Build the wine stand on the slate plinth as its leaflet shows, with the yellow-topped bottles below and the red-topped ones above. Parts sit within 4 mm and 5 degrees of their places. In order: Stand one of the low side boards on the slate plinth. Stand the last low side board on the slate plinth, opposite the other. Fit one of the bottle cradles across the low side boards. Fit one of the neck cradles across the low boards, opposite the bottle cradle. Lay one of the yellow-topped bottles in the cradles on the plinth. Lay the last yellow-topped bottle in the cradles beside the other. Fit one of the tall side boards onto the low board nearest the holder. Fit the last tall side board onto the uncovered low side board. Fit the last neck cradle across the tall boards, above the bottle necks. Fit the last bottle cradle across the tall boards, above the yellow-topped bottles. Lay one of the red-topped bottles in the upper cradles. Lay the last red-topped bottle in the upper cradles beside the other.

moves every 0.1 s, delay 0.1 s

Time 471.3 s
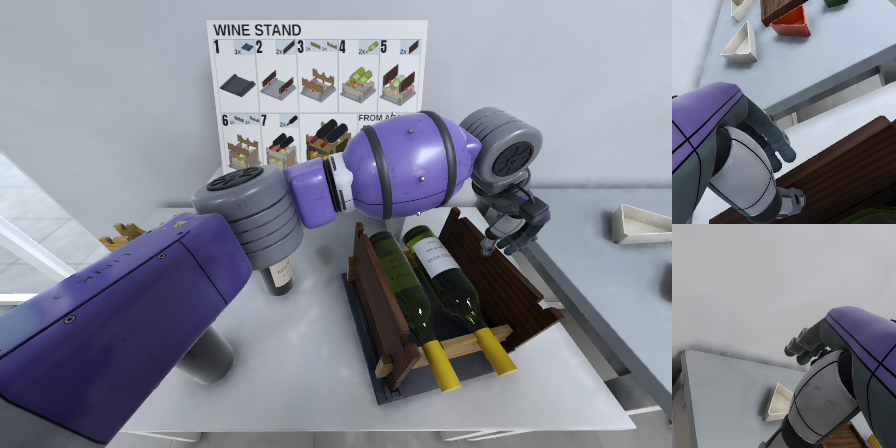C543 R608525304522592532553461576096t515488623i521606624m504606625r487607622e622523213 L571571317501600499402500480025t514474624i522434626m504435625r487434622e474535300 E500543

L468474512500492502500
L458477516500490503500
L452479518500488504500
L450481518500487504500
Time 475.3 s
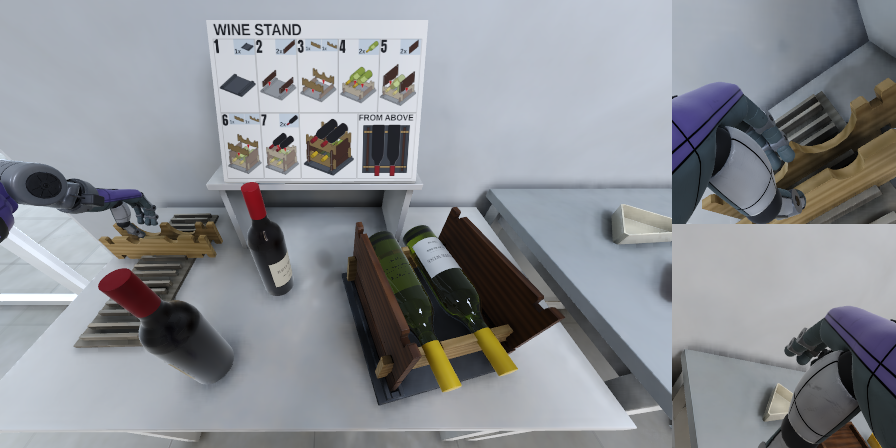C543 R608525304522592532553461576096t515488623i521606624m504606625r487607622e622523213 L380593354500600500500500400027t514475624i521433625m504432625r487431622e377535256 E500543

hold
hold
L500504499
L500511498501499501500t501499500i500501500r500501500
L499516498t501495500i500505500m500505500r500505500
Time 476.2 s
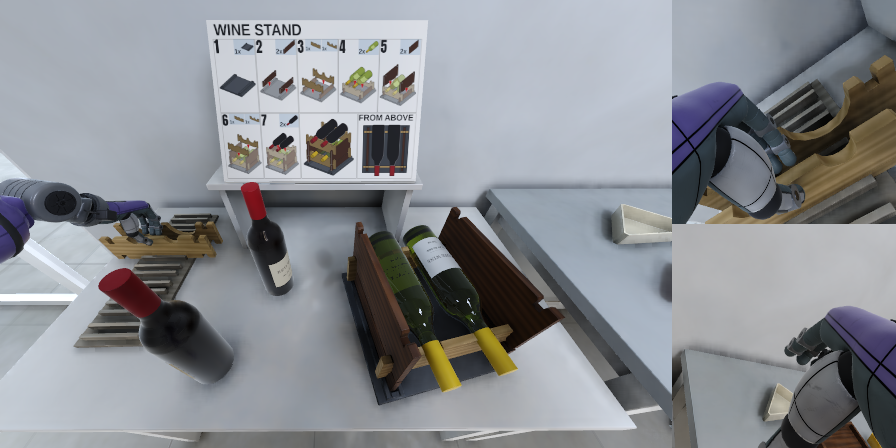C543 R608525304522592532553461576096t515488623i521606624m504606625r487607622e622523213 L380601354499600500501500400017t515470624i521438626m504437625r487437622e377538257 E500543

L500506500t500496500i500506500m500505500r500505500
L500501500t500496500i500506500m500505500r500505500
L500501500t500501500i500501500m500505500r500505500
Lt500497499i500503499m500501499r500507500
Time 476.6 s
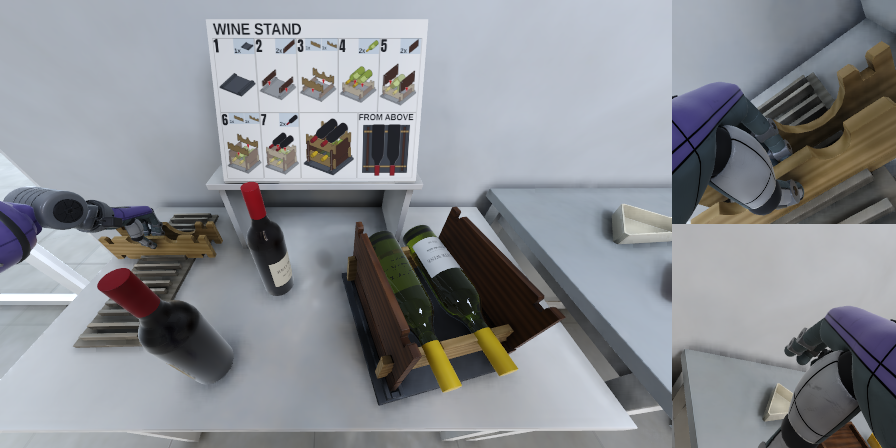C543 R608525304522592532553461576096t515488623i521606624m504606625r487607622e622523213 L380604354499600501501501400009t515467625i521443626m504443626r487443622e378537257 E500543

Lt501490497i500506498m500501499r500502499
Lt501482495i500509497m500502499r500503499
L500501499t502480493i499510496m500504498r501504498
Lt501482494r501504498
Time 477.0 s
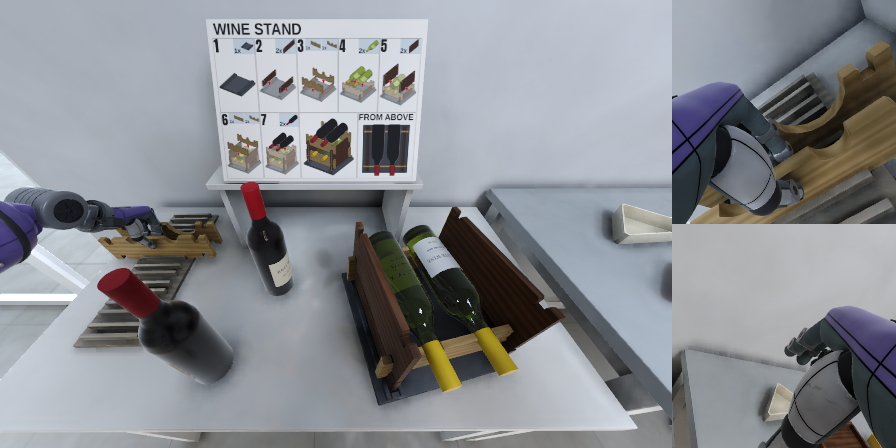C543 R608525304522592532553461576096t515488623i521606624m504606625r487607622e622523213 L379605354499600501501501400008t515467624i521444626m504444625r487444622e378538257 E500543

L500494500t501482494i499511496m500505498
L499484500
L503469499500502500500m500504498
L511459496500505500500
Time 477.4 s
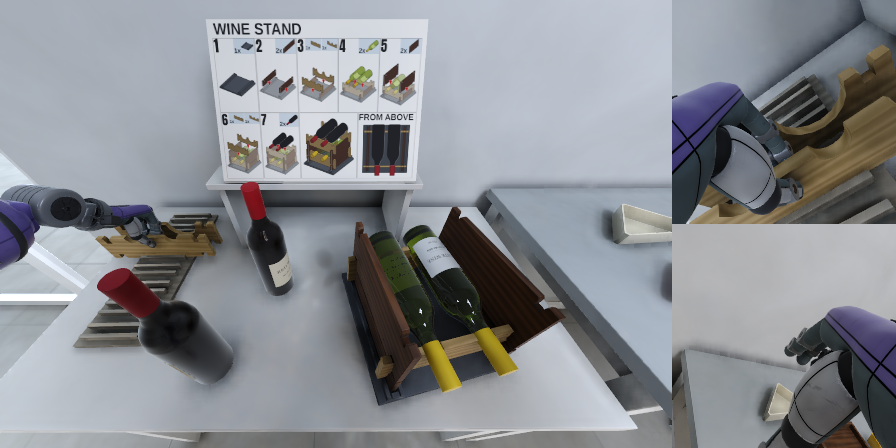C543 R608525304522592531553461576096t515488623i521606624m504606625r487607622e622523213 L379602354499600500501500400007t515466624i521444626m504444625r487445622e377537257 E500543

L521456492501511500500
L529458488501516501500
L535462485500519501500
L538466485500520501500
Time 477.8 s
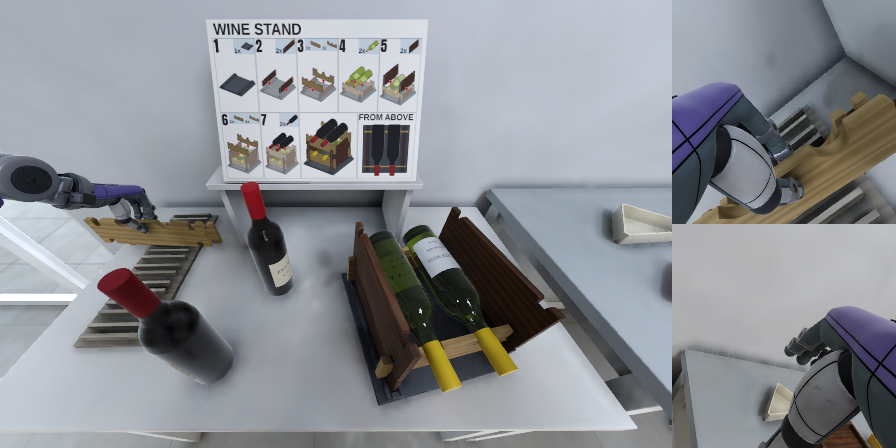C543 R608525304522592532553461576096t515488623i521606624m504606625r487607622e622523213 L385588351499600501490501400007t516466624i521444626m504444625r487446622e375532252 E500543

L538469484501521501500
L538470485501521501500
L537469484500521501500
L538468484500520501500
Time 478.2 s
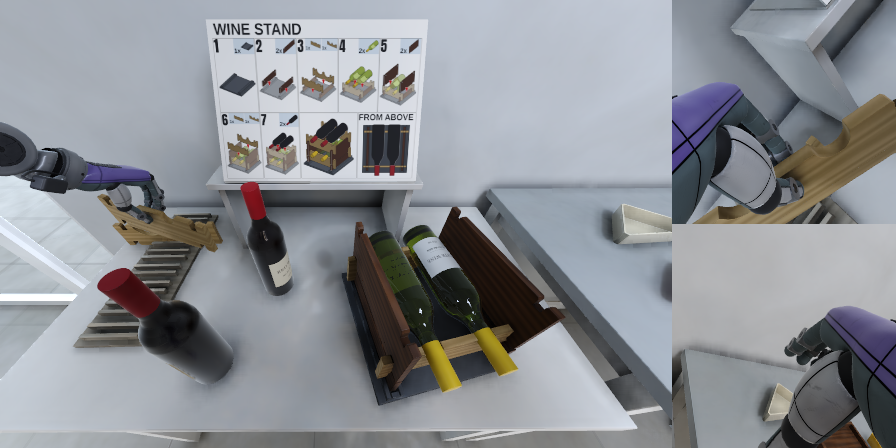C543 R608525304522592532553461576096t515488623i521606624m504606625r487607622e622523213 L402572344497600503459502409007t516466624i521444626m504444625r487446622e374530249 E500543

L539465484501520500500
L539463483501521500500
L539461483501521501500
L539460483501520501500
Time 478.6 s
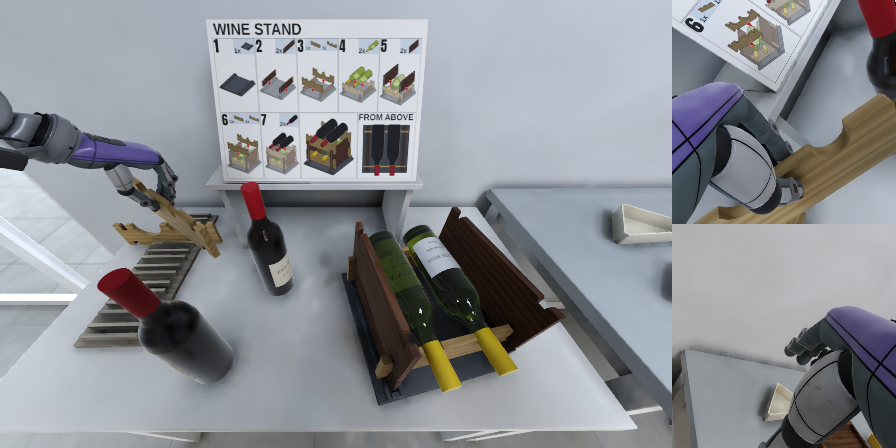C543 R608525304522592532553461576096t515488623i521606624m504606625r487607622e622523213 L417558337497600506435502424007t516466624i521444626m504444625r487446622e374528251 E500543

L540459483501520500500
L540461483501520500500
L540464483501521501500
L539468484500520501500
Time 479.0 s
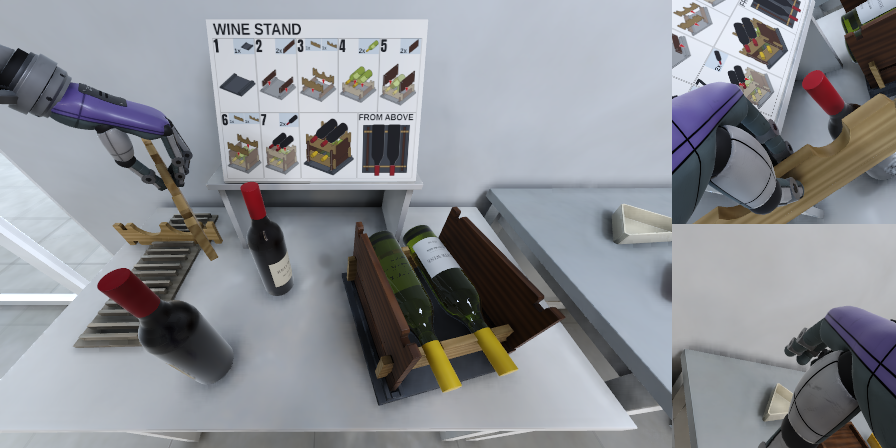C543 R608525304522592532553461576096t515488623i521606624m504606625r487607622e622523213 L434542330498600508416503446007t516466624i521444626m504444625r487446622e377525258 E500543

L540471484500520501500
L539476484500520500500
L540480484500521500500t499482494i499512495m500503499r500502499
L540484485500520500500
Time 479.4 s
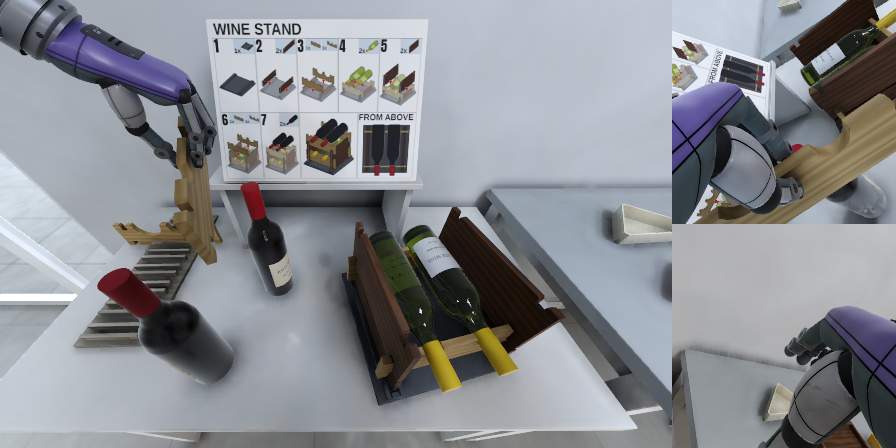C543 R608525304522592531553461576096t515488623i521606624m504606625r487607622e622523213 L448531323498600510405501469007t516466624i521444626m504444625r487446621e384521269 E500543

L541488485500520501500
L540492484500520501500
L540496485500520501500
L540499485499520501500
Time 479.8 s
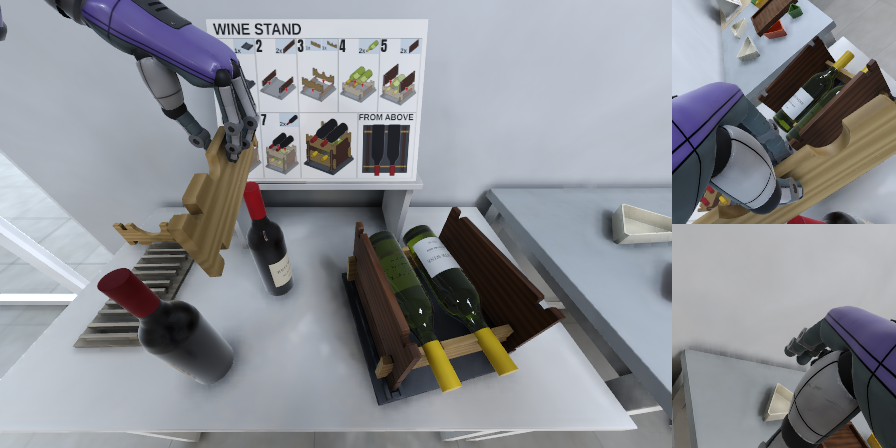C543 R608525304522592531553461576096t515488623i521606624m504606625r487607622e622523213 L466525316500599510400500502007t515466624i521444626m504444625r487445622e393518280 E500543

L541503485499520500500
L541506486499520500500
L541510486499520500500
L542514485499520501500
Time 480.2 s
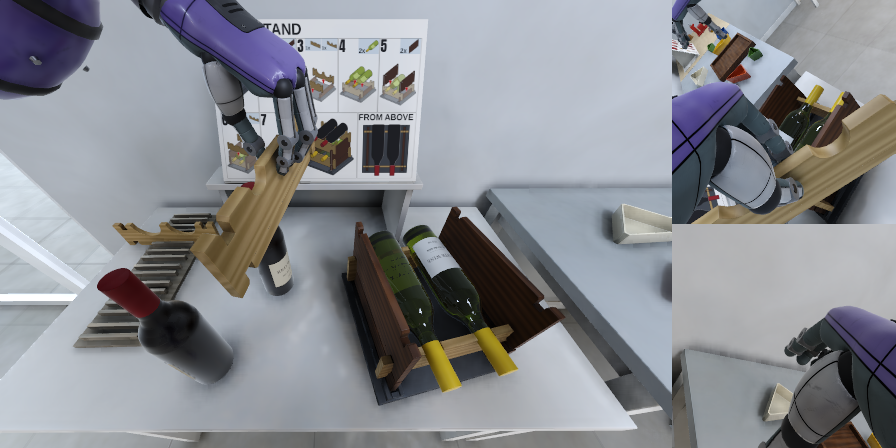C543 R608525304522592531553461576096t515488623i521606624m504606625r487607622e622523213 L481525310502600509404499527007t515466624i521444626m504444625r487445622e405518291 E500543

L543517485499520501500
L542518486498520501500
L542519486498520500500
L542519485499520500500
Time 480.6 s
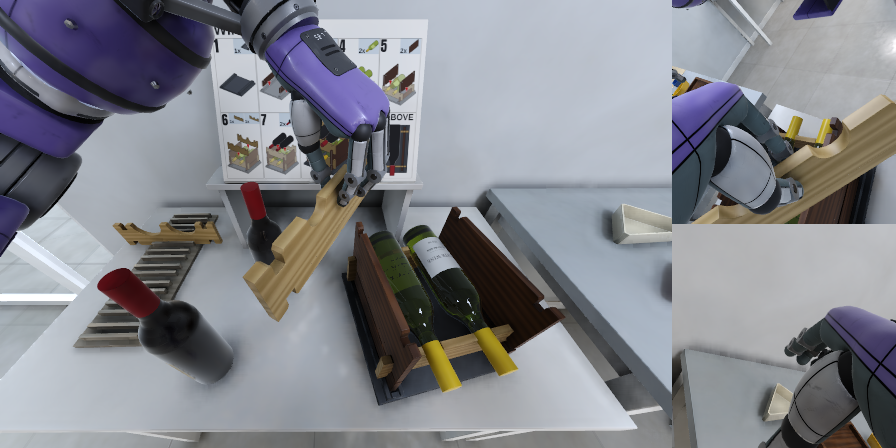C543 R608525304522592531553461576096t515488623i521606624m504606625r487607622e622523213 L501532303503600506418499557007t515466624i521444626m504444625r487445622e421521299 E500543

L542518486499520501500
L541516486499520501500
L541515486499520501500
L541513486499520501500
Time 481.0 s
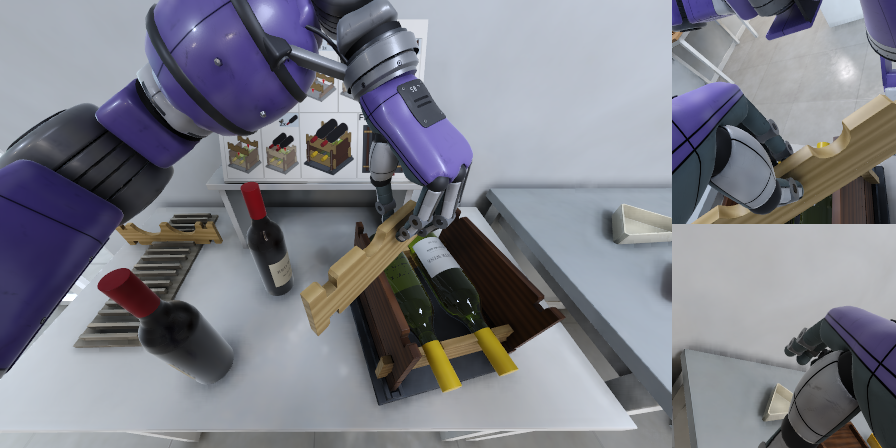C543 R608525304522592531553461576096t515488623i521606624m504606625r487607622e622523213 L518540297503600503437499578007t515466624i521444626m504444625r487445622e441525304 E500543

L540512487499520501500
L540512486499520501500
L539513487500519501500
L538515487500519501500
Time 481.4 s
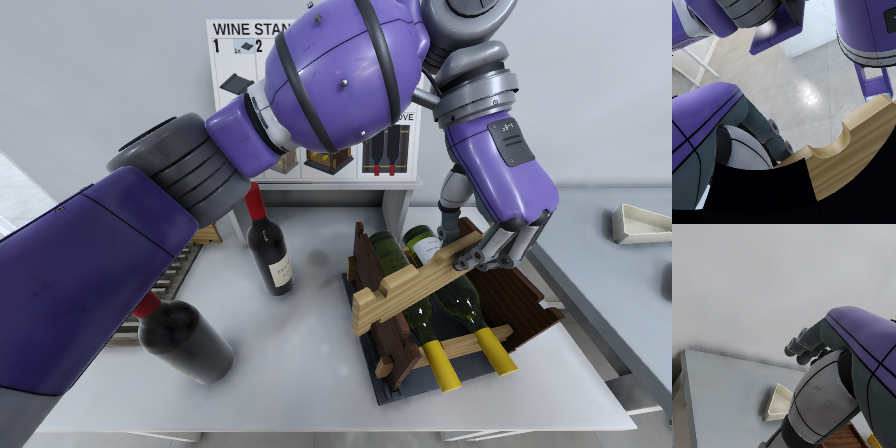C543 R608525304522592531553461576096t515488623i521606624m504606625r487607622e622523213 L534546291501600500462500593007t515466624i521444626m504444625r487445622e462526303 E500543

L532516489500517501500
L523517491500512500500
L513513495500507500500
L505506498
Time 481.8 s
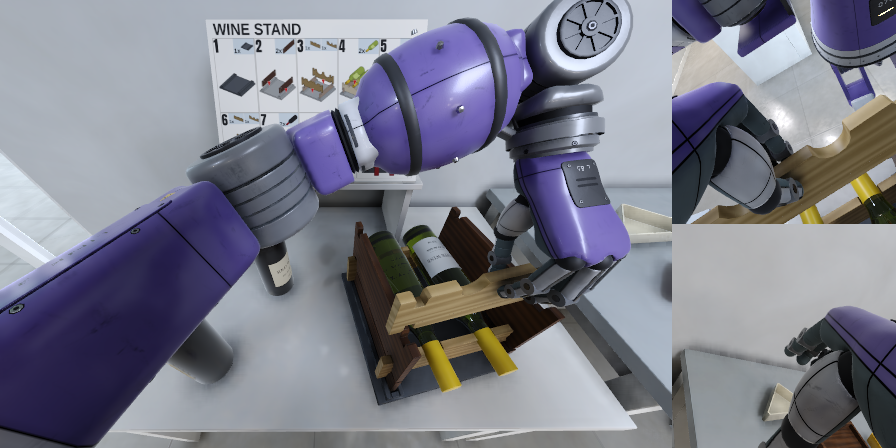C543 R608525304522592531553461576096t515488623i521606624m504606625r487607622e622523213 L547552286500600500485500599007t515466624i521444626m504444625r487445622e480527298 E500543

hold
hold
L499501500500499500500
L499504499500498501500
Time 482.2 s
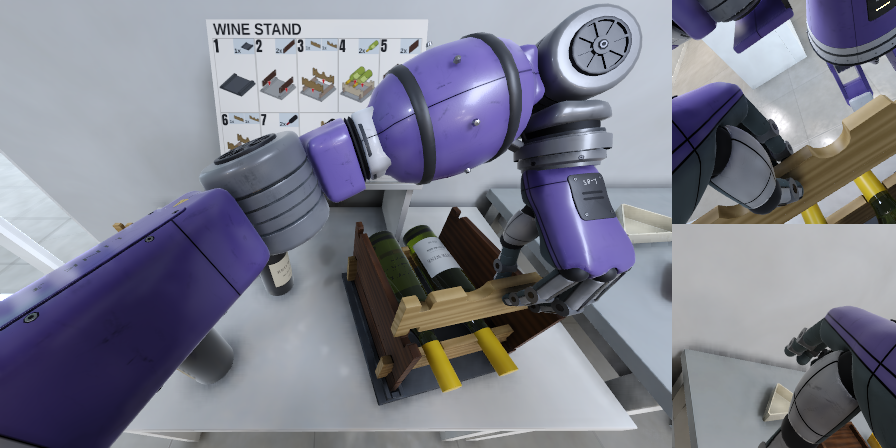C543 R608525304522592532553461576096t515488623i521606624m504606625r487607622e622523213 L549554286500600500487500599007t515466624i521444626m504444625r487445622e482527297 E500543

L499506497500496501500
L500506498
L499505499
L500506500
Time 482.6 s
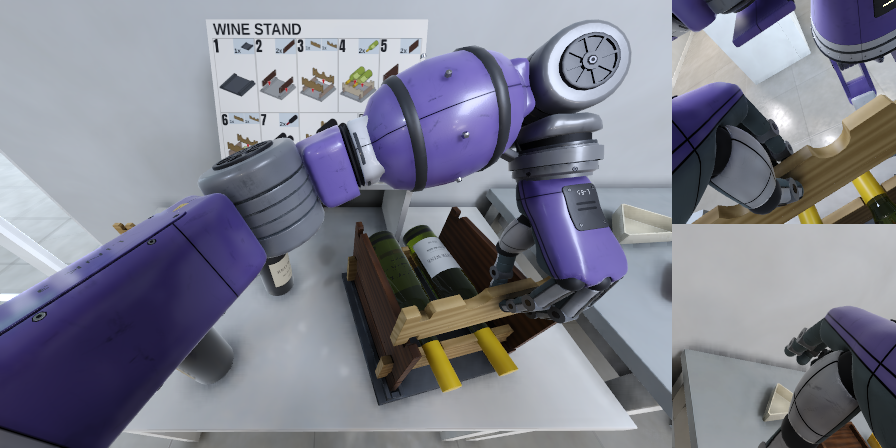C543 R608525304522592532553461576096t515488623i521606624m504606625r487607622e622523213 L549556285499600500483500599007t515466624i521444626m504444625r487445622e481529297 E500543

L500507500
L500508500
L500508500
L500508500
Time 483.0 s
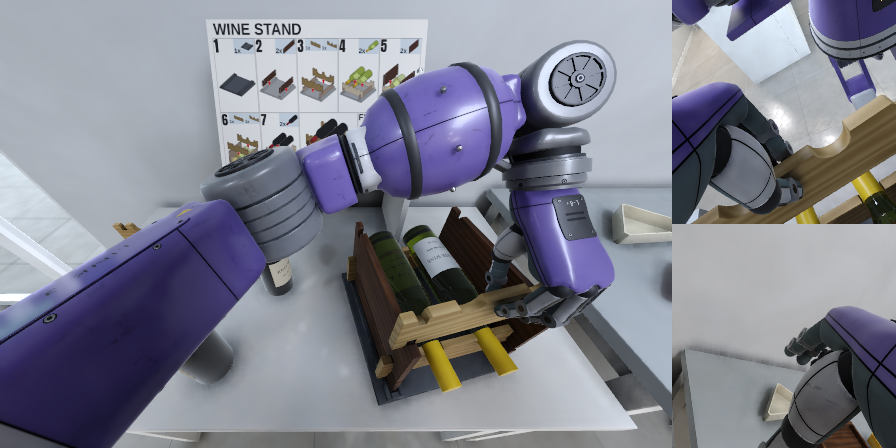C543 R608525304522592532553461576096t515488623i521606624m504606625r487607622e622523213 L548560285499600500483500599007t515466624i521444626m504444625r487445622e480531298 E500543

L500509500
L500509500
L500508500
L500508500
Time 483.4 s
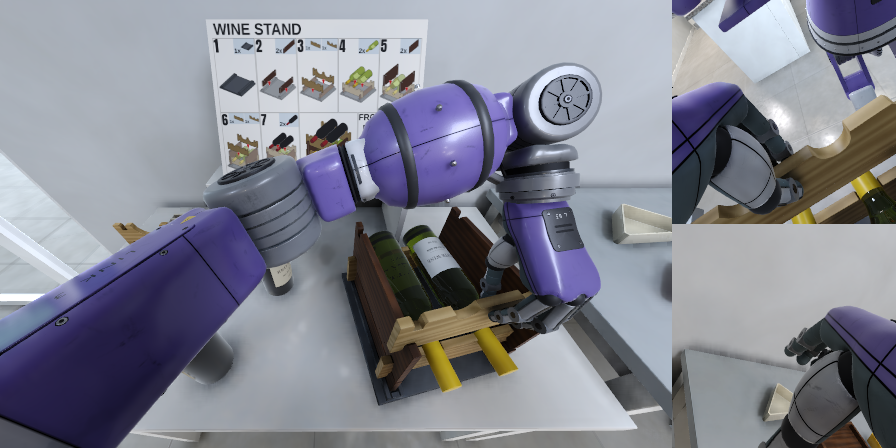C543 R608525304522592532553461576096t515488623i521606624m504606625r487607622e622523213 L549563285499600500483500599007t515466624i521444626m504444625r487445622e480534298 E500543

L500508500
hold
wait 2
Lt499487496i499508497m500502499r501502499
L500501500t500496499i500502499m500501500r500501500e498494501
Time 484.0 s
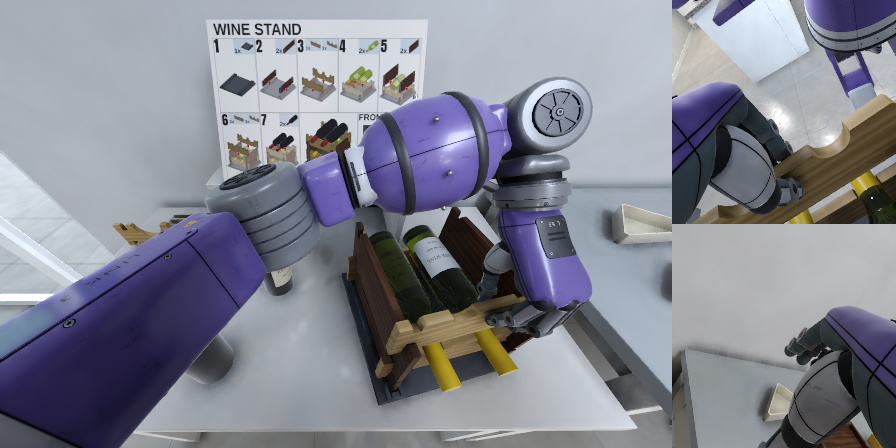C543 R608525304522592532553461576096t515488623i521606624m504606625r487607622e622523213 L549566285499600500483500599007t515466624i521444626m504444625r487445622e480535298 E500543

L500500500t500501500i500499500m500499500r500499500e498491502
Lt500501500i500499500m500498500r500498500e498490502
Lt500502500i500498500m500498500r500498500
L500497500t500502500i500498500m500497500r500497500e499492501
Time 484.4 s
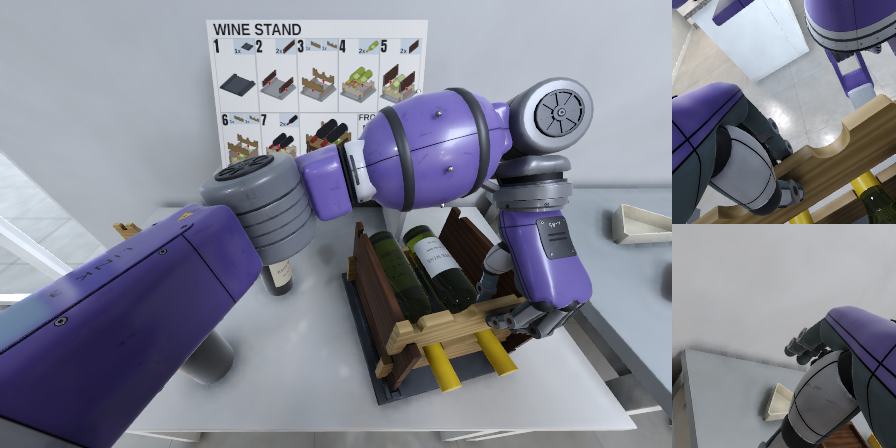C543 R608525304522592531553461576096t515488623i521606624m504606625r487607622e622523213 L549566285499600500484500599010t515468625i521443626m504443625r487444622e479532298 E500543

L500489500t500505500i500492500m500493500r500492500e499485501
L499479500t500501500i500496500m500497500r500495500e498477501
L495474501500497500500t500505500i500493500m500493500r500492500e492473503
L489476503500494501500t500503500e485477505
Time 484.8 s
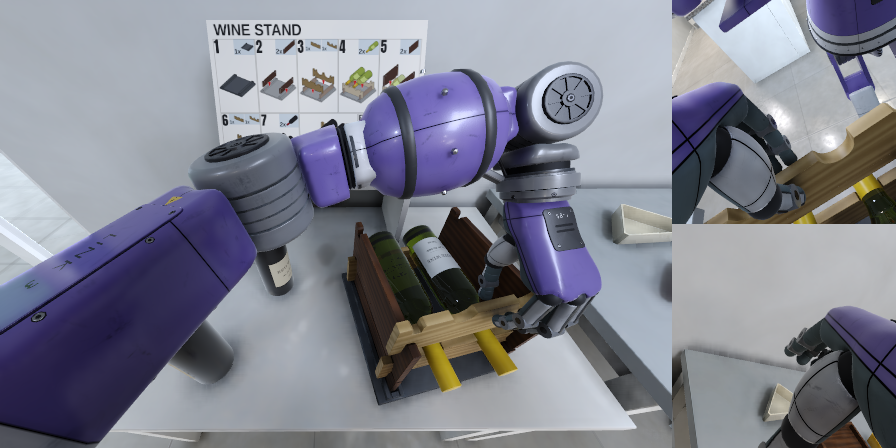C543 R608525304522592532553461576096t515488623i521606624m504606625r487607622e622523213 L548561285499600500483500599020t515472625i521437626m504437625r487437622e478527299 E500543

L479480506501489501500t500502500e469487508
L470484508501484500500
L463488510501481500500
L461493510500480501500
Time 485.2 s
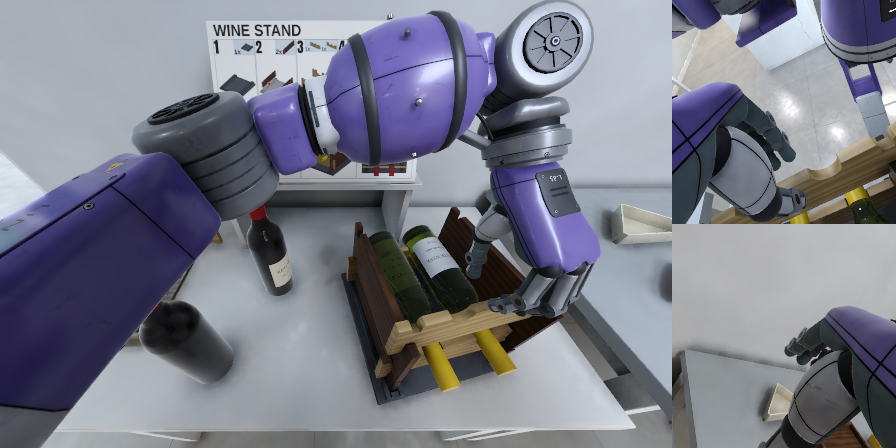C543 R608525304522592532553461575096t515488623i521606624m504606625r487607622e622523213 L541553287499600501469498595027t515474625i521433626m504432625r487432622e467520302 E500543

L461493509500479501500
L461494509500479501500e446496500
L461494509500480500500e449494496
L459494510501480500500e447496492
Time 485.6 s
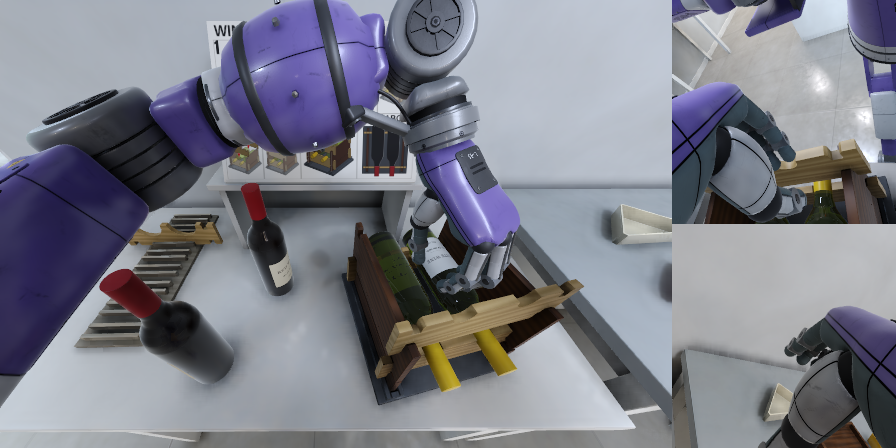C543 R608525304522592532553461576096t515488623i521606624m504606625r487607622e622523213 L525550291498600501443498582027t515474625i521433626m504432625r487432622e445520304 E500543

L459494510501481500500e448497488
L458496509500480500500e450499485
L458495509500480500500e451498481
L457495510500480500500e451499477
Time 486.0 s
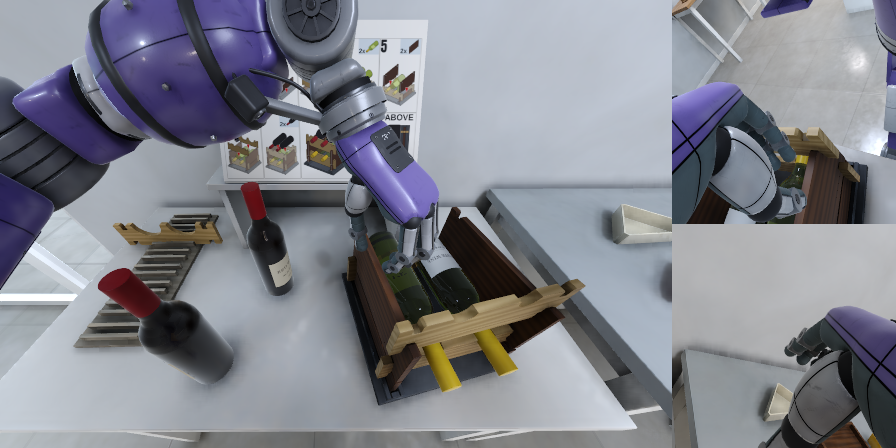C543 R608525304522592532553461576096t515488623i521606624m504606625r487607622e622523213 L510548295497600502424497565027t515474625i521433626m504432625r487432622e423518300 E500543

L456495510501480499500e452500473
L456497510500480499500e454502470
L455497510500480499500e458503468
L455497511500480499500e462501466
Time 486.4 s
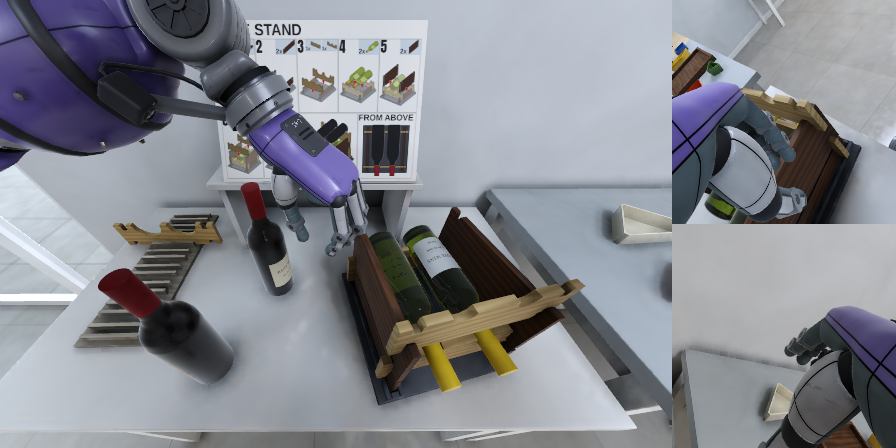C543 R608525304522592532553461576096t515488623i521606624m504606625r487607622e622523213 L490546300498600502407498537027t515474625i521433626m504432625r487432622e403519289 E500543

L457499511501480500500
L457499512501480500500
L457501513501480500500
L458502514500480499500
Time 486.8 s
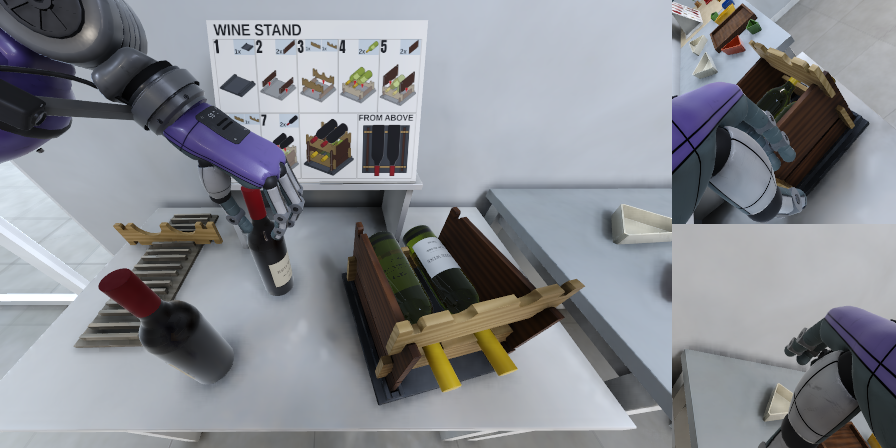C543 R608525304522592532553461576096t515488623i521606624m504606625r487607622e622523213 L472545305499600502400499509027t515474625i521433626m504432625r487432622e388520275 E500543

L459504515500480499500
L458506516500480500500
L459508518501480500500
L460510520501480500500
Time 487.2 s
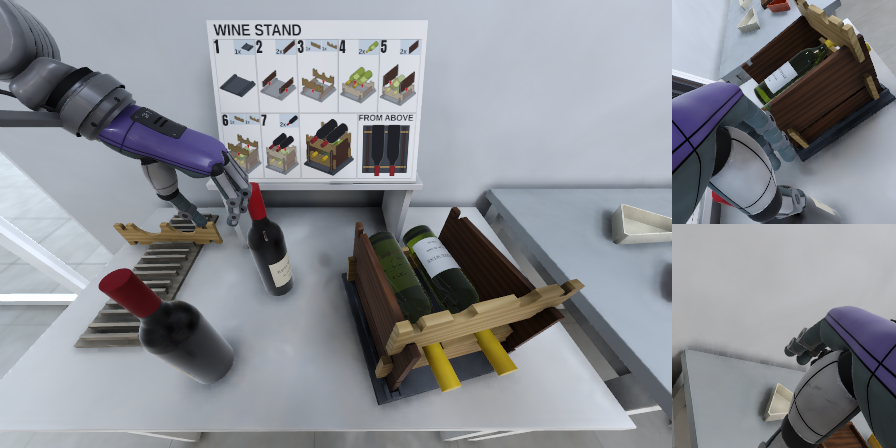C543 R608525304522592532553461576096t515488623i521606624m504606625r487607622e622523213 L454547311500600502402500480027t515474625i521433626m504432625r487432622e379522261 E500543

L460513522500480500500
L461516524500481500500
L461520527500480500500
L460523529500480501500
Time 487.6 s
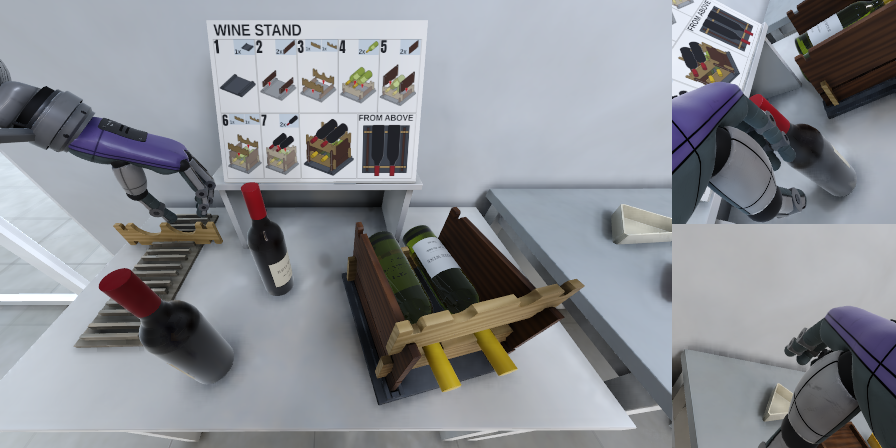C543 R608525304522592532553461576096t515488623i521606624m504606625r487607622e622523213 L438552320500600502412501453027t515474625i521433626m504432625r487432622e375525253 E500543

L461525530500480501500e498501495
L463526531500480501500
L463526532500479500500
L463526532500479500500
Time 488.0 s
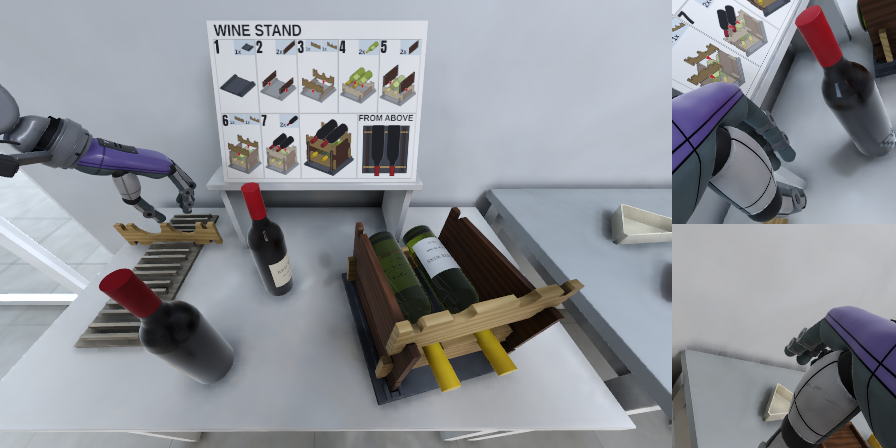C543 R608525304522592532553461576096t515488623i521606624m504606625r487607622e622523213 L424561331499600501426500433027t515474625i521433626m504432625r487432622e374526250 E500543

L464524532500480500500
L465522531500480500500
L466521531501480500500
L465521531501479500500
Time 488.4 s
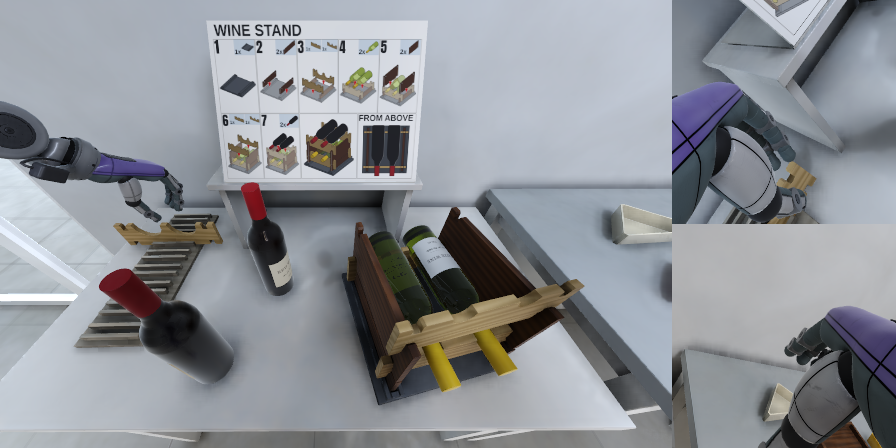C543 R608525304522592532553461576096t515488623i521606624m504606625r487607622e622523213 L407572346499600500452499412027t515474625i521433626m504432625r487432622e376528254 E500543

L466521530501480500500
L466522529500480500500
L466525529500480500500e511505521
L468527527501481500500
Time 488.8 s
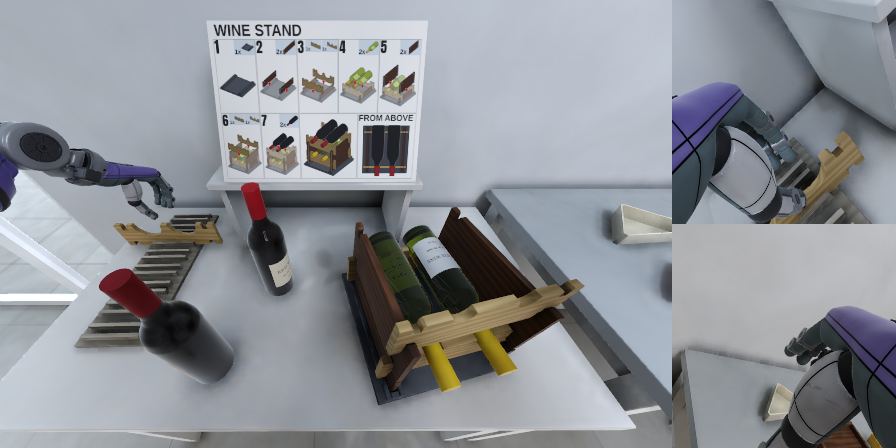C543 R608525304522592532553461576096t515488623i521606624m504606625r487607622e622523213 L392581358500600500479500402027t515474625i521433626m504432625r487432622e379531261 E500543

L477525520501486501500
L487523512501492501500
L496514506501497500500
hold
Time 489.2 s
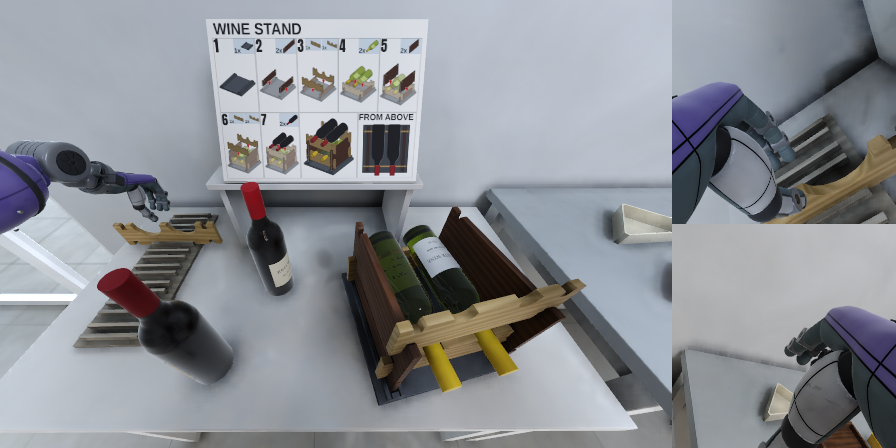C543 R608525304522592532553461576096t515488623i521606624m504606625r487607622e622523213 L382591366500600500500500400027t515474625i521433626m504432625r487432622e383534268 E500543

L501500501
hold
L500501500
L500506500500499500500
L501512500
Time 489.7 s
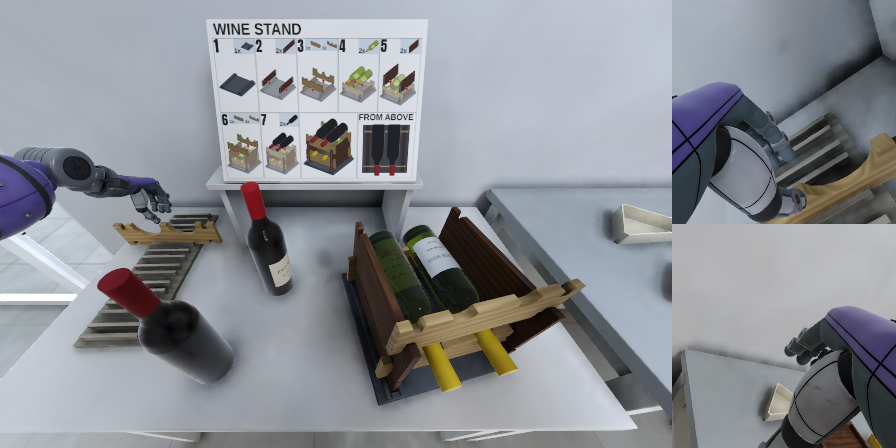C543 R608525304522592532553461576096t515488623i521606624m504606625r487607622e622523213 L382592367500600501500501400027t515474625i521433626m504432625r487432622e383535269 E500543

L501517500
L500518500t500495500i500505500m500503500r500503500
L500519500t500493500i500507500m500505500r500505500
L500518500t500493500i500507500m500505500r500505500
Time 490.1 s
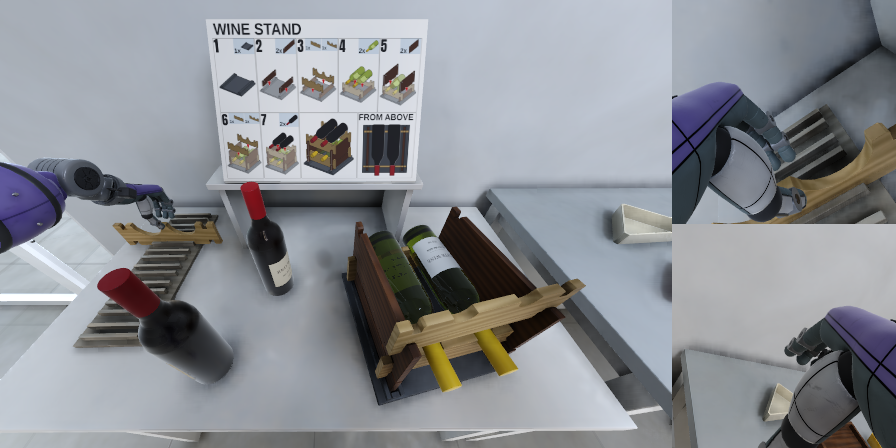C543 R608525304522592532553461576096t515488623i521606624m504606625r487607622e622523213 L382597367500600500501500400026t515474625i521433626m504432625r487432622e384537269 E500543

L500517500t500494500i500507500m500505500r500505500
L500515500t500495500i500507500m500505500r500505500
L500510500t500494499i500507499m500505500r500505500
L500505500t500499499i500502499m500505500r500506500
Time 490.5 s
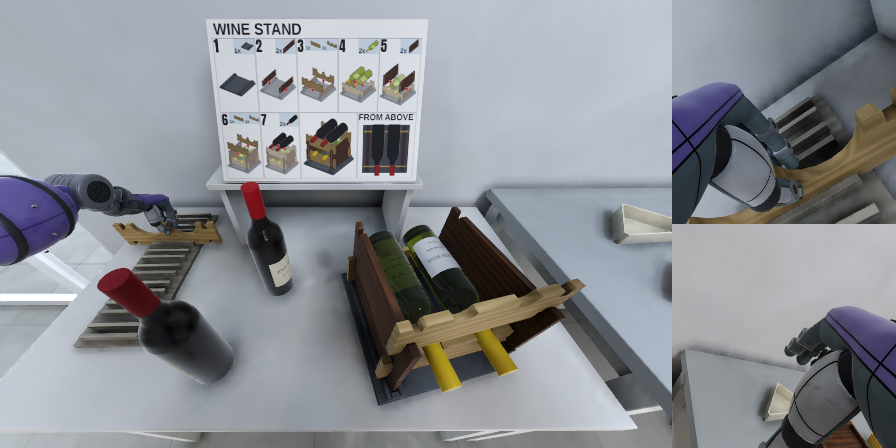C543 R608525304522592532553461576096t515488623i521606624m504606625r487607622e622523213 L382605367500600501501501400010t515466625i521442627m504440625r487440622e385540270 E500543

L500502500m500506500r500506500
L500502500t501490497i499507498m500501499r501502499
L500502500t502482495i499510497m500501498r501502499
Lt502477493i499512496m501503498r501503499
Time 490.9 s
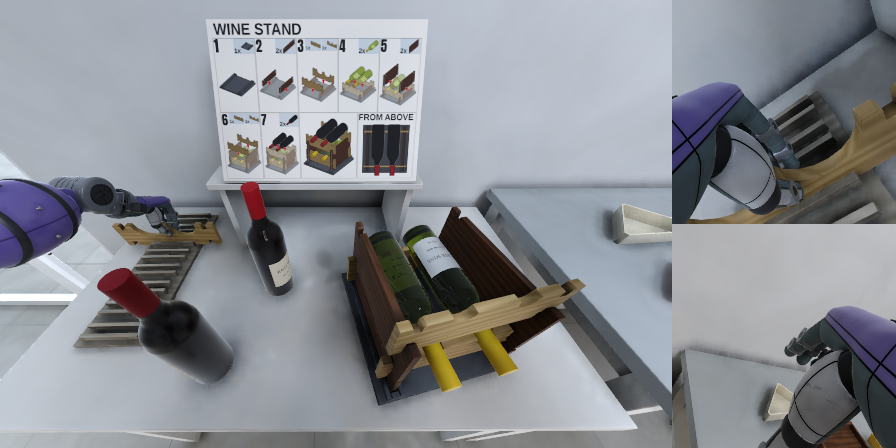C543 R608525304522592532553461576096t515488623i521606624m504606625r487607622e622523213 L382607367500600501501501400008t515467625i521444626m504444626r487444622e386541271 E500543

Lt502479493m501504498r500502499
Li499513495r500503499
L500500500
L500491500
L501480499
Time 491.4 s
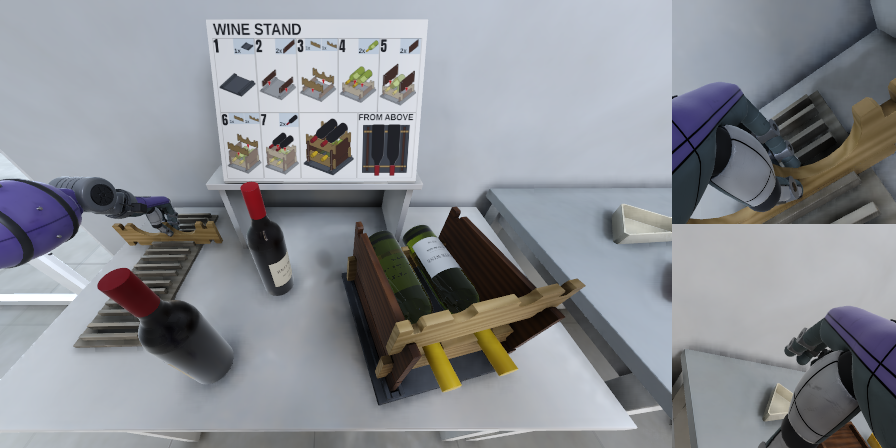C543 R608525304522592532553461576096t515488623i521606624m504606625r487607622e622523213 L382607367500600501501501400007t515465625i522444626m504443625r487443622e386541271 E500543

L504471494500500500500
L509469484498501501500
L517469473497502501500
L524470463497503500500
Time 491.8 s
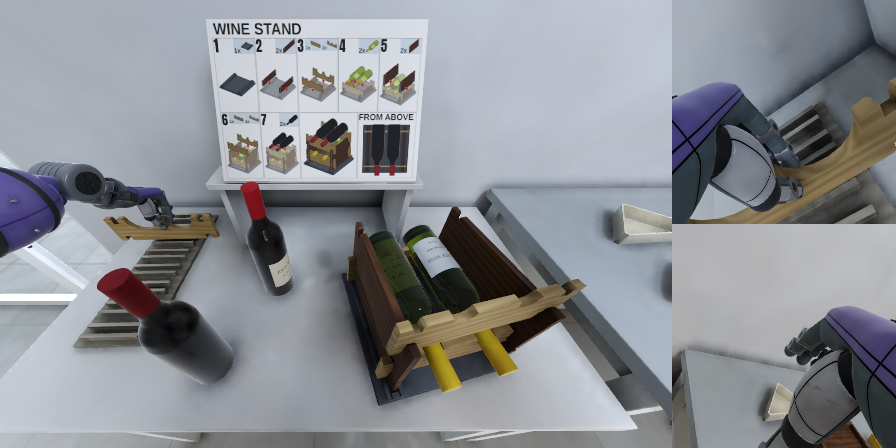C543 R608525304522592532553461576096t515488623i521606624m504606625r487607622e622523213 L383599365500600500501500400007t515465625i522444626m504443625r487443622e382536266 E500543

L528473458496503500500r501504498
L529475457496503500500
L531477457495503501500
L532477457495503501500
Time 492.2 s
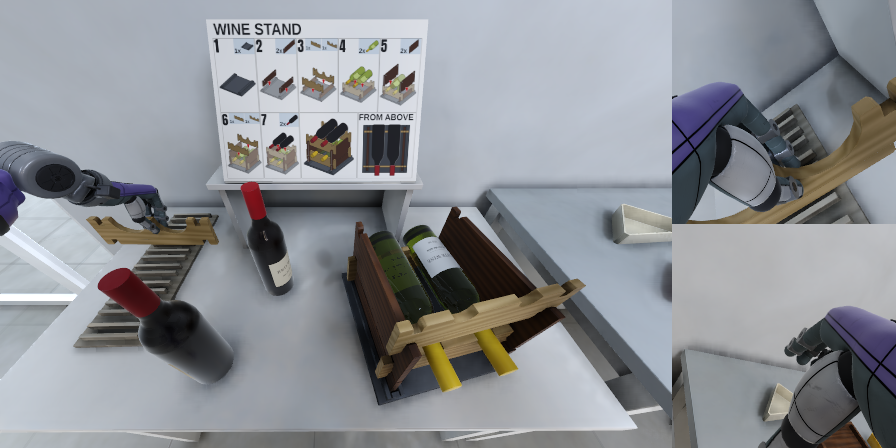C543 R608525304522592532553461576096t515488623i521606624m504606625r487607622e622523213 L394586347498600495497495400007t516465625i522444626m505443625r488444622e375531253 E500543

L534477459495503500500
L536476459495503500500
L537476463495502500500
L539475465496502500500
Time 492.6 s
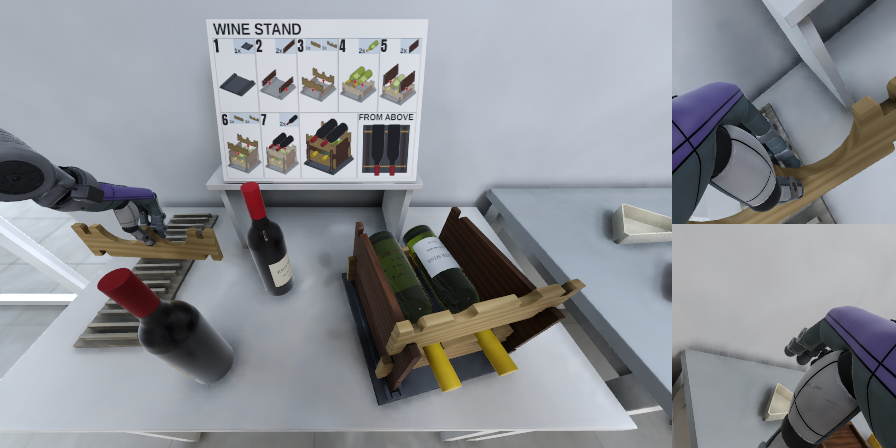C543 R608525304522592532553461576096t515488623i521606624m504606625r487607622e622523213 L408576330496599489493489401007t516465625i522444626m505443625r488444622e372528244 E500543

L543475469496501500500
L546476471496501500500
L548477476497500500500
L550478481498499500500
